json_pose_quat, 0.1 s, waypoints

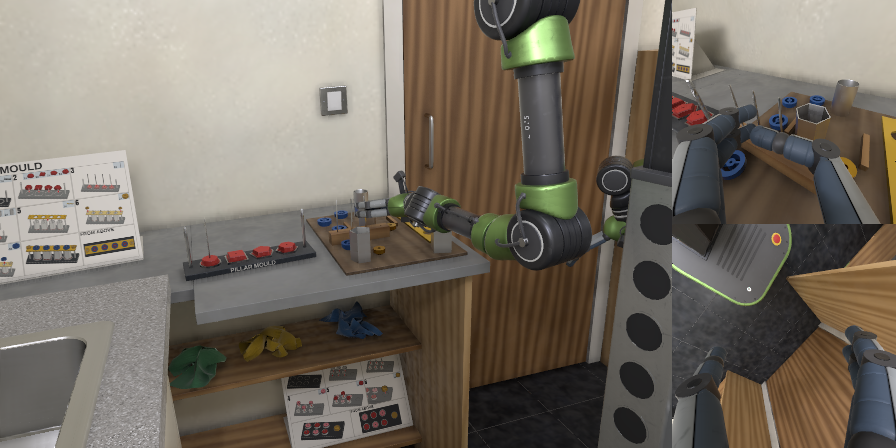R 179 -160 824, 26 16 -95, 72 62 31, 126, tips 0 -75 146, 12 74 147, -12 74 147. L 572 244 957, 90 37 -21, 36 -93 -12, 0, tips 0 -22 123, 12 -38 147, -12 -37 147. Base. Camera -605 881 1384, 86 -39 -33, -43 -90 -6
{"right": {"position": [0.179, -0.160, 0.824], "rotation": [0.086, 0.416, 0.896, 0.130], "gripper": 0.126, "thumb": [0.000, -0.075, 0.146], "index": [0.012, 0.074, 0.147], "middle": [-0.012, 0.074, 0.147]}, "left": {"position": [0.572, 0.244, 0.957], "rotation": [0.161, -0.771, -0.104, -0.608], "gripper": 0.000, "thumb": [0.000, -0.022, 0.123], "index": [0.012, -0.038, 0.147], "middle": [-0.012, -0.037, 0.147]}, "base": [0.000, 0.000, 0.000]}

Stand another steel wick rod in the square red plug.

{"right": {"position": [0.180, -0.160, 0.824], "rotation": [0.088, 0.418, 0.894, 0.132]}, "left": {"position": [0.575, 0.228, 0.947], "rotation": [0.159, -0.773, -0.104, -0.605], "index": [0.012, -0.038, 0.148]}, "base": [0.000, 0.001, 0.000]}
